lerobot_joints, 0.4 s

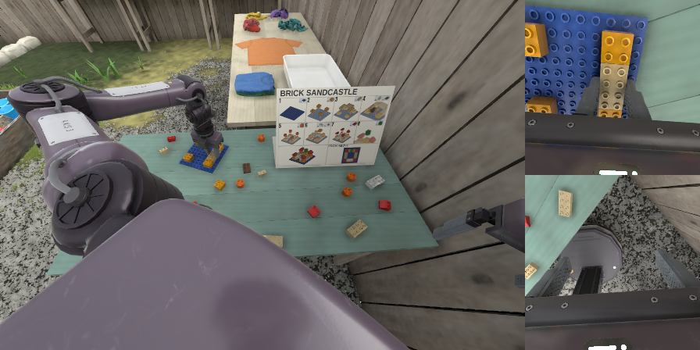R joints 150 46 -129 124 -76 37 158, 390 -210 268, 0 0 -100, 0 -100 0, 110. L joints 104 91 -120 94 -73 -2 -67, 364 529 26, 1 1 -100, 34 -94 0, 31. Torso joints 637. Base. Head 39 55. Camera 109 47 596, 44 36 -82, 63 -78 0
{"right_j1.pos": 150.2, "right_j2.pos": 46.0, "right_j3.pos": -129.2, "right_j4.pos": 123.7, "right_j5.pos": -76.0, "right_j6.pos": 36.6, "right_j7.pos": 158.3, "right_grip.pos": 100, "left_j1.pos": 103.8, "left_j2.pos": 91.1, "left_j3.pos": -119.9, "left_j4.pos": 94.4, "left_j5.pos": -73.2, "left_j6.pos": -2.0, "left_j7.pos": -66.8, "left_grip.pos": 28, "t1.pos": 636.8, "forward.pos": 0.0, "left.pos": 0.0, "turn_left.pos": 0.0, "pan.pos": 39.2, "tilt.pos": 55.4}

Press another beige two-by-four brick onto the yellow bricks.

{"right_j1.pos": 150.3, "right_j2.pos": 46.1, "right_j3.pos": -129.3, "right_j4.pos": 123.8, "right_j5.pos": -76.0, "right_j6.pos": 36.5, "right_j7.pos": 158.2, "right_grip.pos": 100, "left_j1.pos": 104.3, "left_j2.pos": 91.2, "left_j3.pos": -119.1, "left_j4.pos": 94.3, "left_j5.pos": -74.8, "left_j6.pos": -1.6, "left_j7.pos": -66.9, "left_grip.pos": 41, "t1.pos": 636.9, "forward.pos": -0.2, "left.pos": 0.0, "turn_left.pos": 0.0, "pan.pos": 39.1, "tilt.pos": 55.4}
